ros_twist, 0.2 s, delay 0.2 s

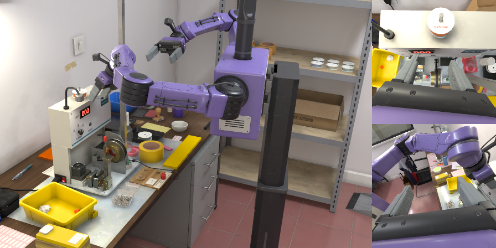R 363 -32 529, 26 92 -30, 95 -30 -10, 94. L 596 29 370, 55 -10 -83, -32 -94 -9, 64. Base. Camera -54 1572 1007, 17 -89 -41, -98 -20 4

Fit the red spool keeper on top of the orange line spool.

right_twist: {linear: {x: 0.000, y: 0.000, z: 0.000}, angular: {x: 0.00, y: 0.00, z: 0.00}}
right_gripper: {position: 0.094}
left_twist: {linear: {x: -0.144, y: -0.028, z: -0.161}, angular: {x: -0.02, y: 0.03, z: 0.04}}
left_gripper: {position: 0.058}
cmd_vel: {linear: {x: 0.000, y: 0.000}, angular: {z: 0.00}}
